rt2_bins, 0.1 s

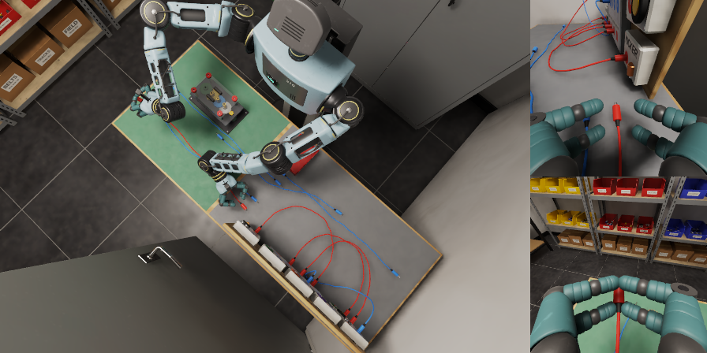R 495 -412 1058, 21 -86 -47, -97 -24 0, 0, tips 19 -6 109, 19 7 108, -19 11 109, -19 -10 109. L 524 141 901, 17 87 -47, 98 -20 0, 33, tips 19 24 109, 19 -24 109, -19 -24 109, -19 24 110. Base. Camera 513 276 2213, -11 -10 -99, -68 74 0

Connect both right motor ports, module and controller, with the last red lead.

0 128 128 128 128 128 128 255 128 128 128 128 128 128 128 128 128 128 128 128 128 129 128 128 128 128 181 128 128 128 128 128 128 128 128 128 128 128 128 128 128 128
